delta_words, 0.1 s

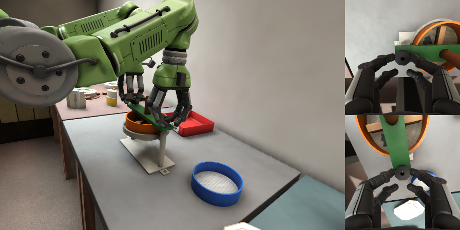R 8 186 465, 0 100 0, 89 0 46, 27, tips 19 -22 147, 18 22 147, -18 17 146, -18 -17 146. L -131 185 628, 0 100 0, 56 0 -83, 27, tips 18 21 146, 18 -21 146, -18 -17 145, -18 17 145. Base. Camera 355, 4 34 94, 99 -11 0

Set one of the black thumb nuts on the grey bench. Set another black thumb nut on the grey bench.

R right 2 down 1 away 1 ccw 3 close 17t500517493i500476489m500481491r500519490 L down 1 near 1 ccw 3 close 16t500483494i500526490m500521491r500479491 B500500500
